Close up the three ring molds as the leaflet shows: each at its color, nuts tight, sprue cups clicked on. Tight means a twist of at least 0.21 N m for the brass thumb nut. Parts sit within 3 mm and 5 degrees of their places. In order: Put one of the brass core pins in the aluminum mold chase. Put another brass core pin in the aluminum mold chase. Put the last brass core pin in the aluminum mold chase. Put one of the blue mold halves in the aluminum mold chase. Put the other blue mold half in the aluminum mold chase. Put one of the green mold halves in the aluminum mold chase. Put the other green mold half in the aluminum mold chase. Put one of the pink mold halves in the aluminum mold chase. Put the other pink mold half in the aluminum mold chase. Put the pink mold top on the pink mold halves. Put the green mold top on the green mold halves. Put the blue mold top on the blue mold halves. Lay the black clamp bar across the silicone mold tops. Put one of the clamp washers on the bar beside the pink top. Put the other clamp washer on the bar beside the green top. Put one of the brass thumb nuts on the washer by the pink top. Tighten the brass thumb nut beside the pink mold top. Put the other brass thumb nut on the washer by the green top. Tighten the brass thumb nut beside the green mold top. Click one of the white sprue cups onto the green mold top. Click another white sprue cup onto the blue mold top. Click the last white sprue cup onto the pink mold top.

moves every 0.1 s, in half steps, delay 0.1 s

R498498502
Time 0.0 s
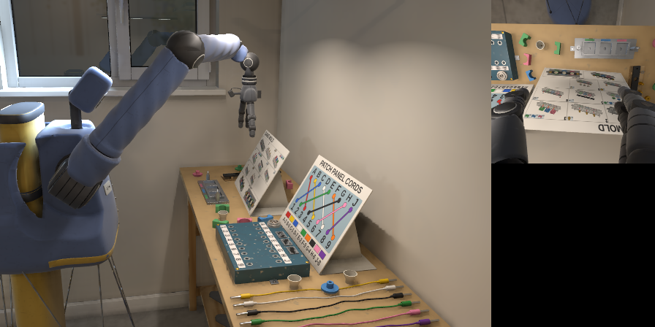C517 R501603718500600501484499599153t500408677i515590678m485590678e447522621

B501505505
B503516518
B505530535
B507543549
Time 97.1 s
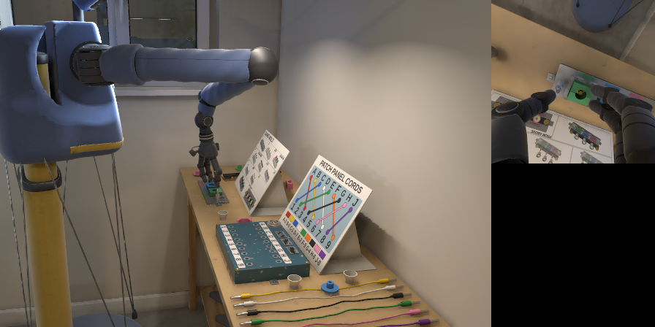C517 R465661722512599506448501586061t500458677i515541678m485541678e506534635

R544498419494466502500e467496377
R546502415492464502500e463506381
R546504415492464502500e457516381
R546504417492464500500
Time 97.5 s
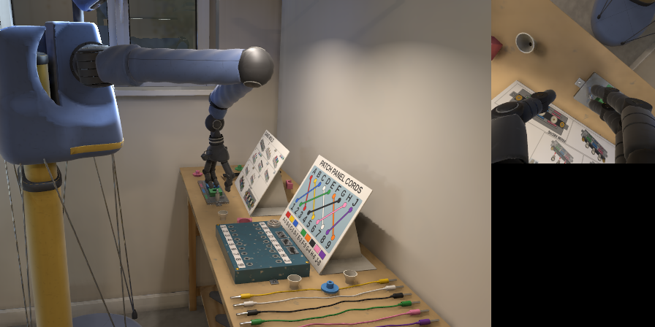C517 R474661707509599505431503572061t500458677i515541678m485541678e500533611

R546508415492464498500
R546506415492466498500
R544506415492466498500e452500415
R546508413492464498500e450498419
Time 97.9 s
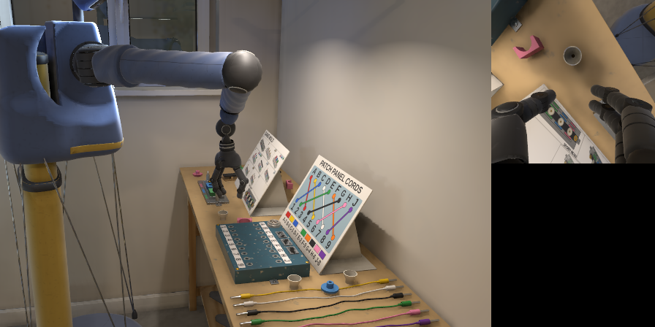C517 R486663686508600501413506548061t500457677i515541678m485541678e490535589

R544508415492464498500
R536510425492470496500
R530512433494478496500
R525512447496486498500
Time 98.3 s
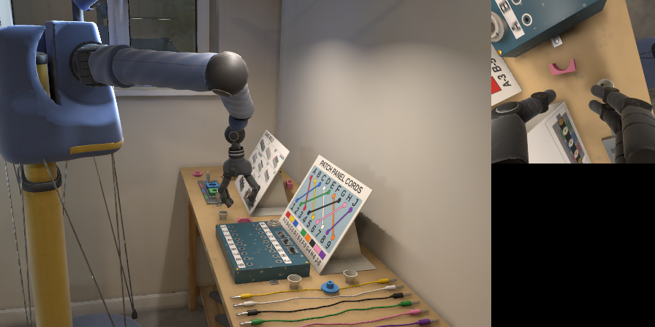C517 R495666668509600498404509525061t500457677i515541678m485541678e480535574

R517510460
R509510476
R506512486500500498500
R502510496
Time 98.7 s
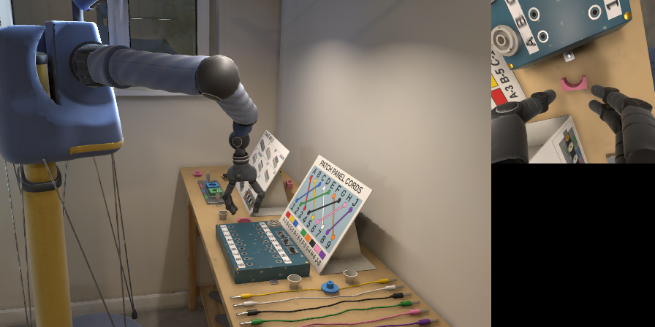C517 R499669660510600498403510521061t500457677i515541678m485541678e474537566

R498506500
hold
hold
hold
R496506500e502498500
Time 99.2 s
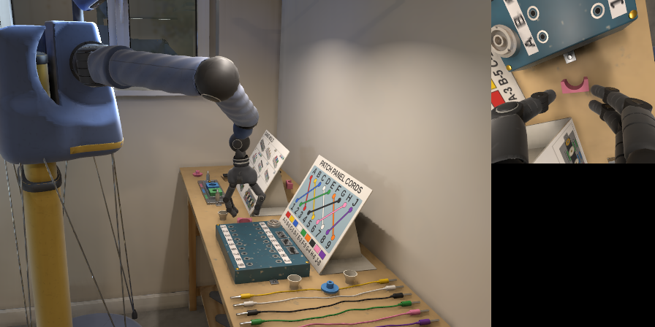C517 R499670659510599498403510521061t500457677i515541678m485541678e473538566

R496514500
R498518502
R498520502
R496518502
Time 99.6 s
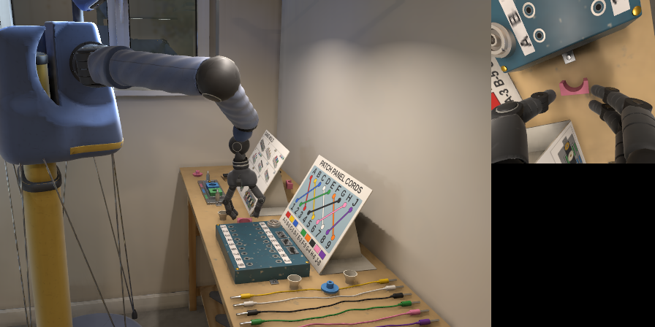C517 R499673659510599498403510521061t500457677i515541678m485541678e474538567

R496512500
R498504500
hold
hold
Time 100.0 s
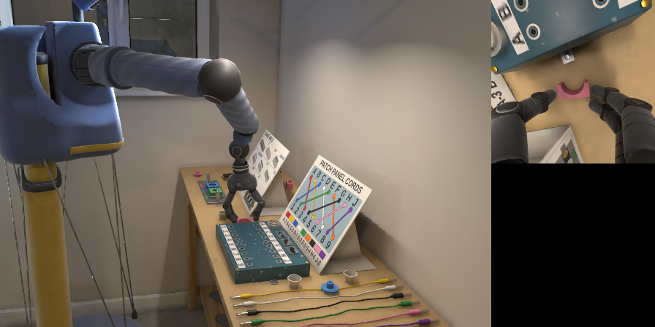C517 R499677659510599498403510521061t500457677i515541678m485541678e475540568

Rt500504500i500495500m500495500
Rt500505500
Rt500505500i500495500m500495500
Rt500505500i500495500m500495500
Rt500502500i500498500m500498500
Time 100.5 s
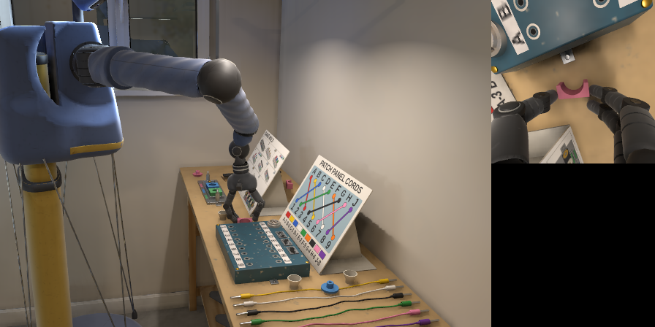C517 R499677659510599498403510521054t500461677i515537678m485537678e475540568

Rt500505499i500495499m500497499
Rt500509498i500492498m500495498
Rt500510498m500494499
Rt500510498i500490498m500494499
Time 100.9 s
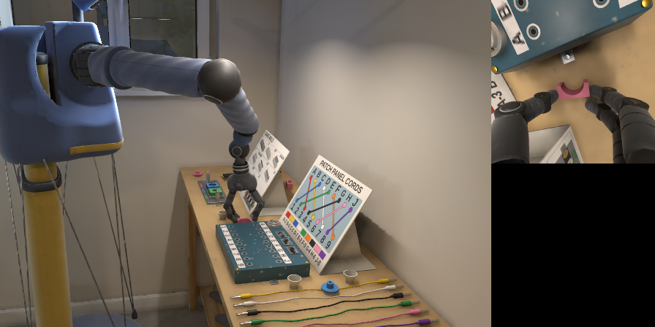C517 R499677659510599498403510521050t500463677i515537679m485533678e475540568

Ri500488498
Rt500509498m500497500
hold
hold
R498486502
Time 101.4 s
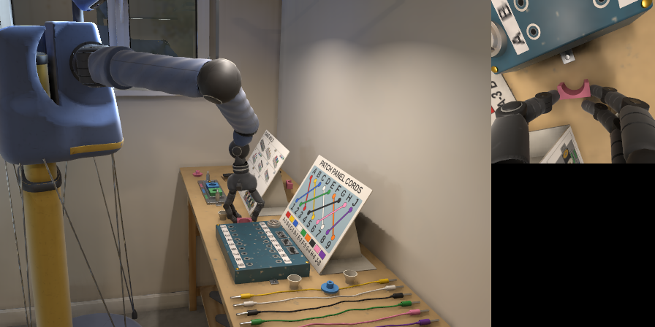C517 R499677659510599498403510521045t500465676i515537679m485526677e475540568

R496474502t500508498i500489498m500501500
R496464508t500506499i500490498
R494464516m500502500
R489470530500502500500t500505499i500491498
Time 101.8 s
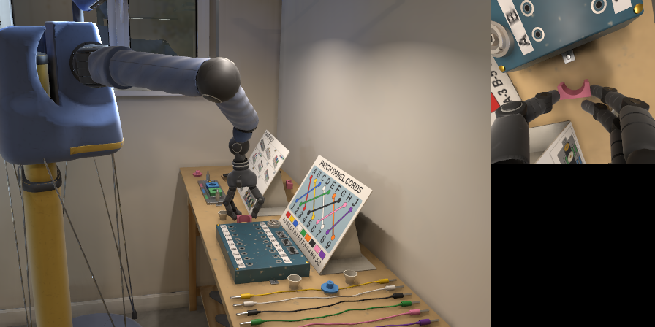C517 R499672660510599498403510521045t500465676i515538679m485526677e474538567

R487476548500508500500i500489498e533488539
R484476568498518500500t500507499
R480474585498526500500i500488498m500499500
R475476593500532500500t500508498
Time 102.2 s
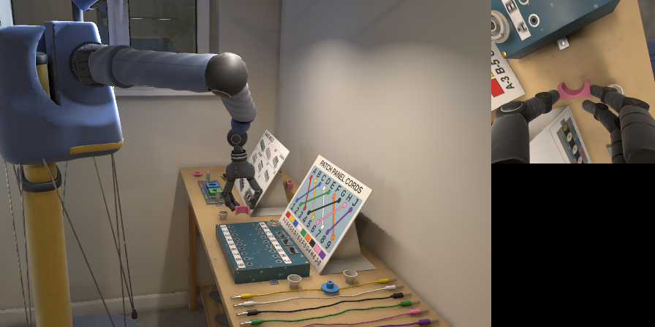C517 R497667670510599497404511527046t500465677i515537679m485528677e481536576

R471476597500536500500e559488600
R471480595500536502500i500489498e555486604
R471480595500536502500t500506499i500490498e549494609
R469484597500538500500m500501500e545494609
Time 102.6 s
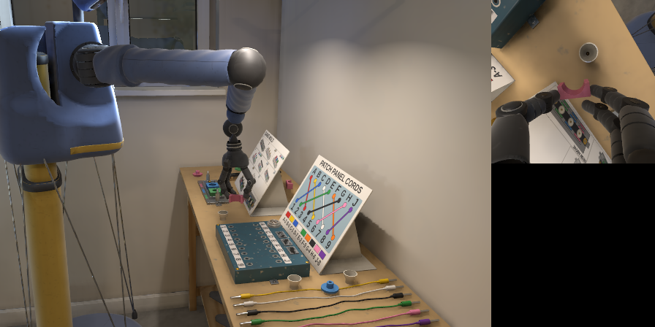C517 R491663690509599495415510551045t500465676i515538679m485527677e495533598

R467486597500538500500t500505499e539480617
R469486595500536502500i500491498e533466617
R467486595500536502500e525480613
R469484595500538500500i500489498e521492599
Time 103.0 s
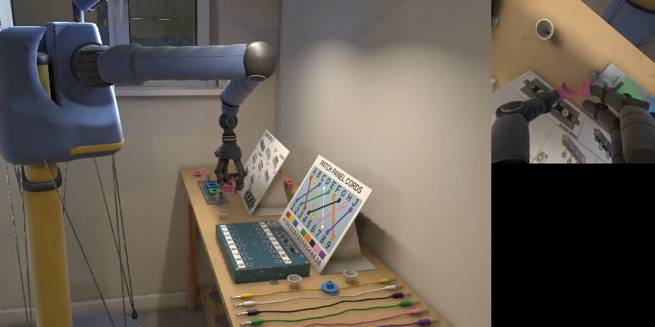C517 R485660711506600492432510573046t500465677i515538679m485528677e504528625

R465492593500538500500t500506499e515504602
R467488595502536500500e509472608
R467494597502536502500e503474610
R467494597502536500500
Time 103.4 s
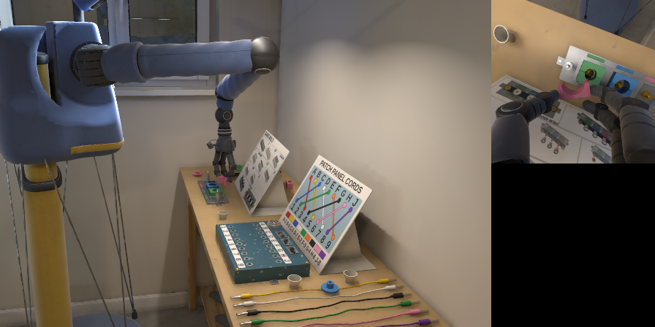C517 R479658729504600491452510587046t500465677i515537679m485528677e508525650

R467500593500536500500
R467504593502536500500
R469510591502536500500e494526582
R470518583502532500500e492528576
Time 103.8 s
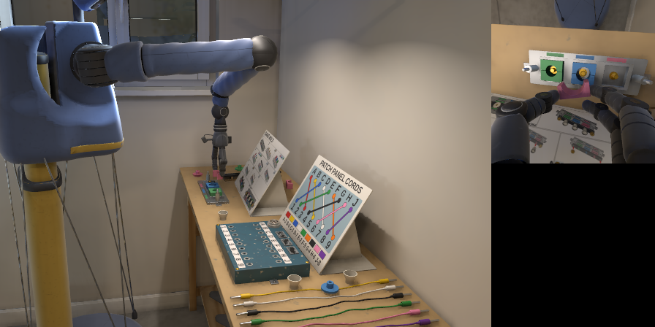C517 R472659752501600490481509598046t500464677i515537679m485528677e507526671

R474524575502524500500e492530566
R480526559502514500500
R485522542502506500500
R489520526502504500500
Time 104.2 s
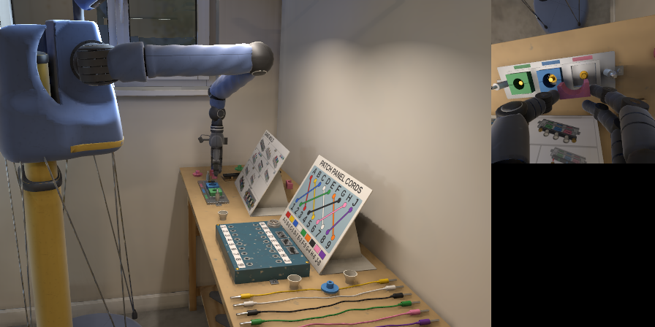C517 R467663767498600491498509600046t500464677i515537679m485528677e506532687

R492516514
R496512506
R498508502
hold
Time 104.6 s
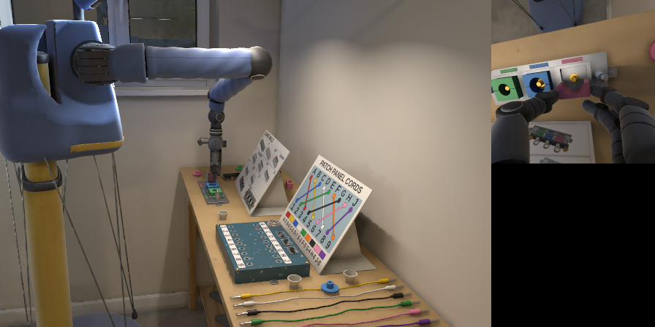C517 R465668772498600491501509600046t500464677i515537679m485528677e505536691

hold
R496498500
hold
hold
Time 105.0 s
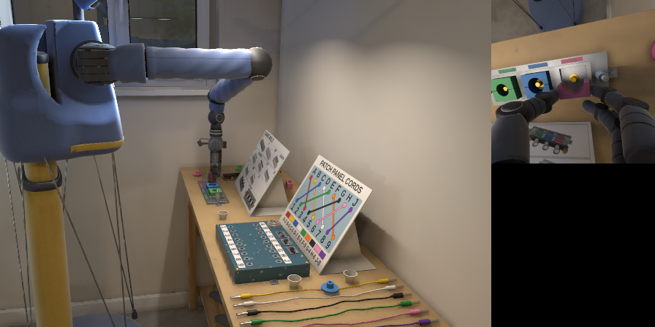C517 R465669772498600491501509600046t500464677i515537679m485528677e505536691

hold
R498500502
R496504502
R496506500
R496506500500502500500
R496504500
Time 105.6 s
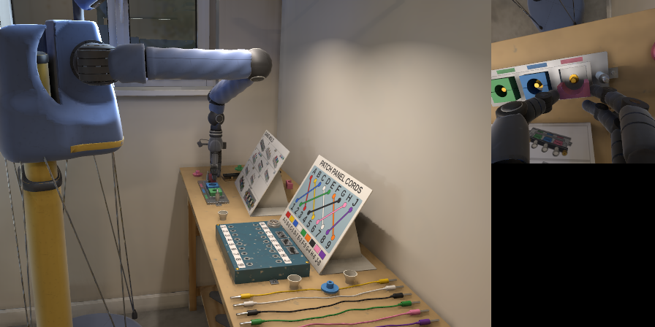C517 R465670772498600491501509600046t500464677i515537679m485528677e505537691

R496502500
hold
R498502502
R498504502
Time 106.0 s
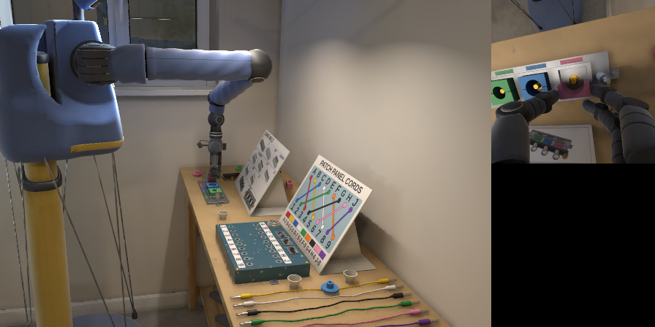C517 R465671772498600491502509600046t500464677i515537679m485528677e505538691

R496504500
R496504500
R498506502
R498506502
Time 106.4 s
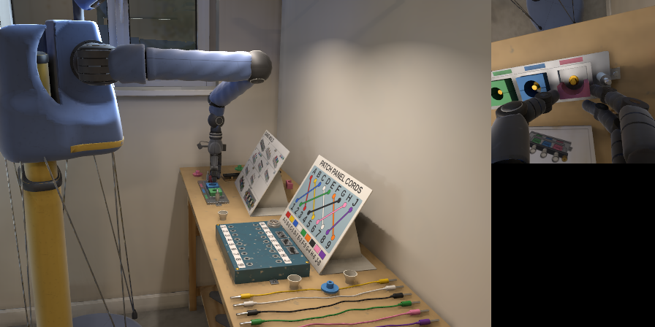C517 R465672772498600491502509600046t500464677i515537679m485528677e505539691

R496504500
R496502500i500491498
hold
hold
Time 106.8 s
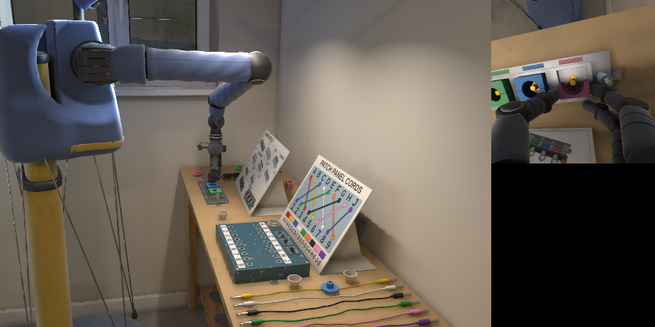C517 R465673772498600492502508600046t500464677i515537679m485528677e505540691

R496500502t500503499i500495499
Rt500499500i500500501
R496500504t500499500i500502500m500502500
Rt500498500i500504500m500503500
Rt500497500i500505500m500505500
R498498502t500498500
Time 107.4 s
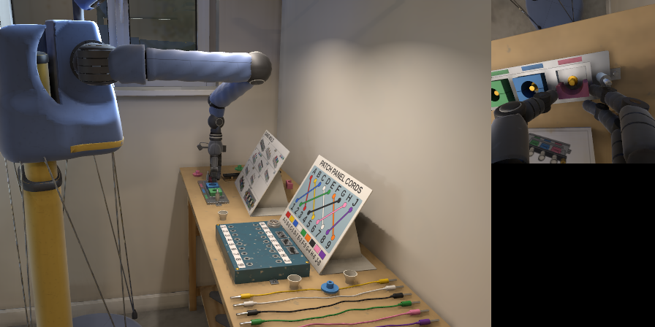C517 R465673772498600492502508600050t500461677i515537678m485529677e505540691

R498488502i500505501m500502500
R500474502t500497500i500507501m500505501e502480498
R506460500t500498500i500502500m500507501
R518450497i500499500m500507501
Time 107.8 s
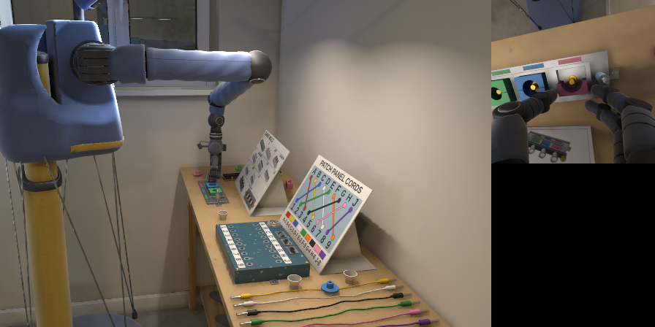C517 R465671772498600492502508600056t500459677i515542679m485533677e505538691

R536440493500498500500i500498499m500505500
R554432490500496500500i500498499m500503500
R562424490500494500500e503446462
R568418490502494500500e501436456
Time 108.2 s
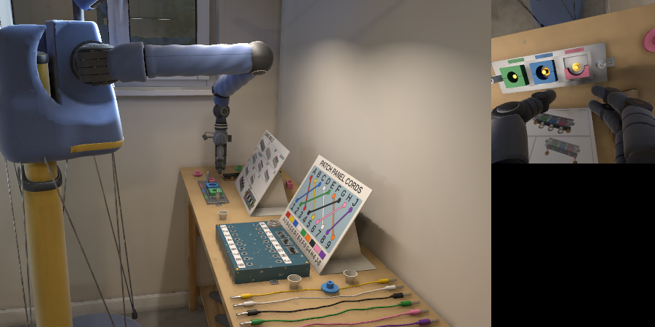C517 R473659771498600492500508600061t500458677i515541678m485540678e506529685

R568416490506492500500
R568416488508492498500
R568416486510492498500
R568416486512492498500
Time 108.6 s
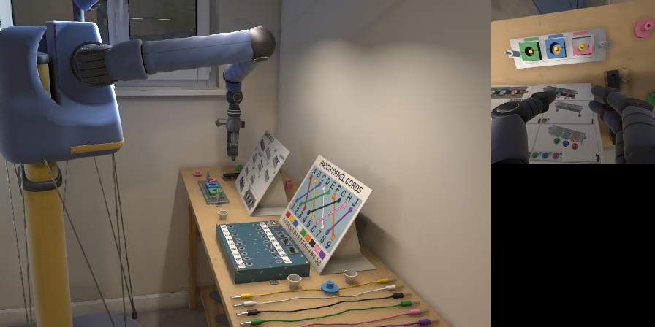C517 R486644769499600495495504600061t500458677i515541678m485541678e506516673

R570418488512494498500e490438438
R570420490510494498500e485424448
R572418492508492498500e485438456
R572424490506492498500e489462462
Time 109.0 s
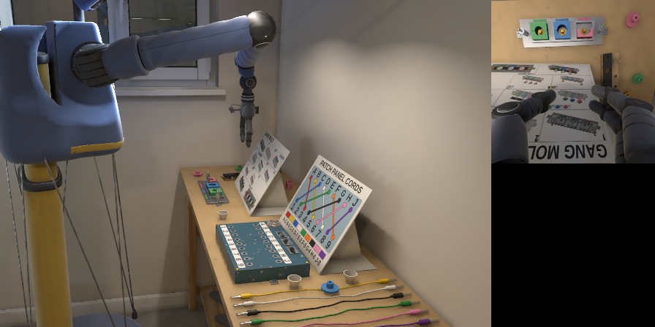C517 R502626766501600504490496599061t500458677i515541678m485541678e504503659

R580426490502492498500e489466476
R582432490500492498500e490470492
R580446494498494498500e492476502
R582460496498494496500
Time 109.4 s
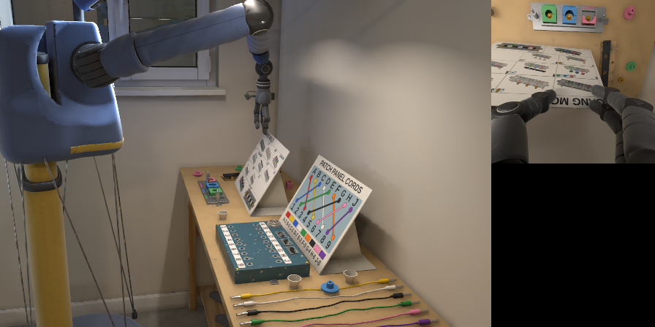C517 R521609763501600508483492598061t500458677i515541678m485541678e501494653

R584482500500494496500
R580506502500494498500
R576516502e505514530
R566516502500498496500e505514532
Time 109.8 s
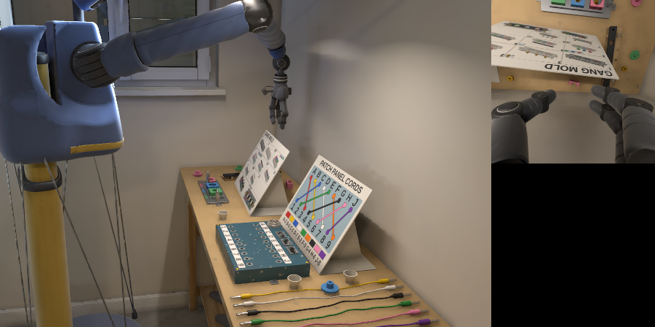C517 R540605762501600508478493597061t500458677i515541678m485541678e501494657

R544522501
R520534499
R504544500
R498550502498500498500
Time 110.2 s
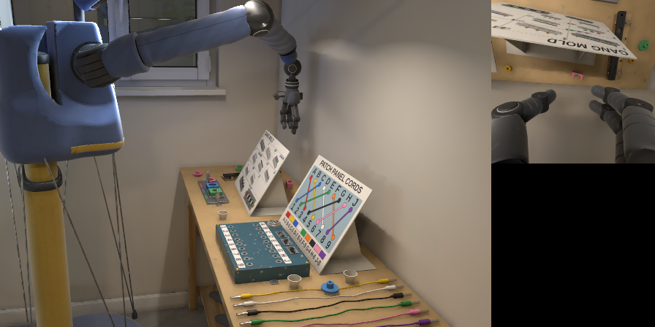C517 R551610762502600507477493597061t500458677i515541678m485541678e502497660

R498552502
R496552502496500498500e510542516
R496552502494500500500
R496552502492500500500
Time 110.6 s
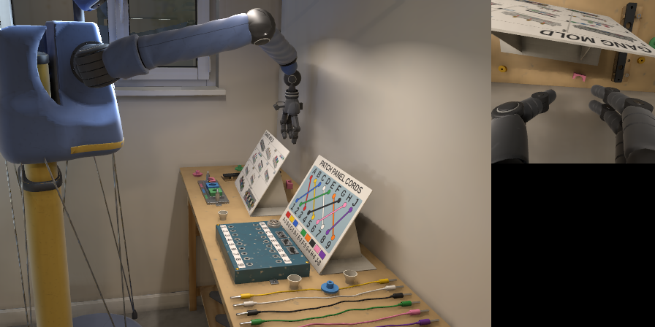C517 R551621762503600506477495597061t500458677i515541678m485541678e504504663

R496550502492500498500
R496550502490500498500
R502548504490500500500
R506550504492500500500
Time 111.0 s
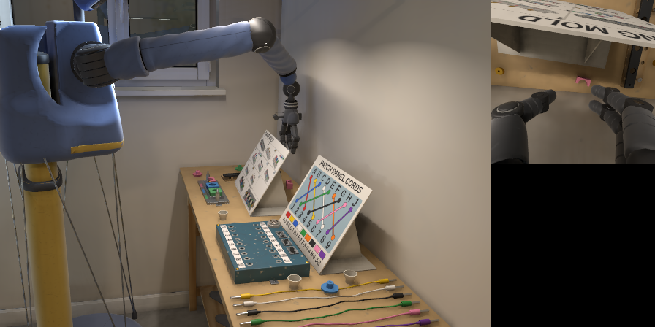C517 R551633762502600500477500597061t500458677i515541678m485541678e505510670

R510550504492500498500
R510550504492500498500e498532554
R506546508494500498500
R500546512494500498500
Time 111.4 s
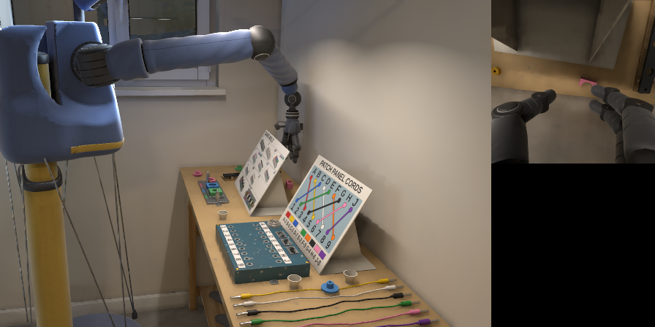C517 R554646763502600493477507597061t500458677i515541678m485541678e505517680

R492548516
R489546520
R485544522
R483542526
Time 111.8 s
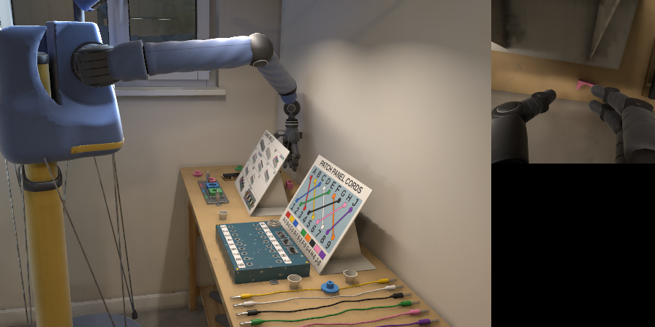C517 R553657766502599490477510597061t500458677i515541678m485541678e505524687

R485540528
R489536526
R491528518
R494522508
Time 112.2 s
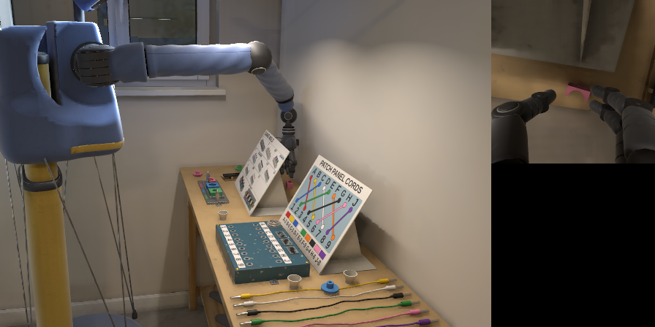C517 R551666772502599490477510597061t500458677i515541678m485541678e504531693

R496512502e496512514
R496506500
hold
hold
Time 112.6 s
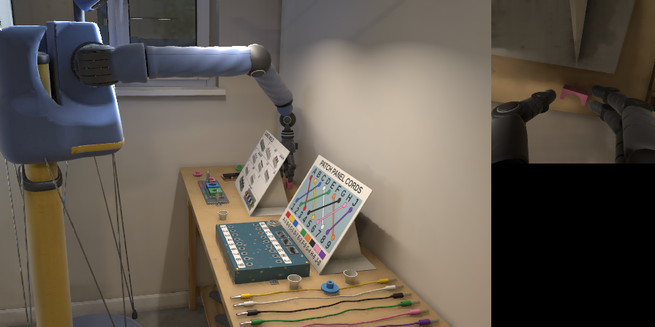C517 R551670773502599490477510597061t500458677i515541678m485541678e504533695

hold
R498506500
R498514500
R498520500
R496522500
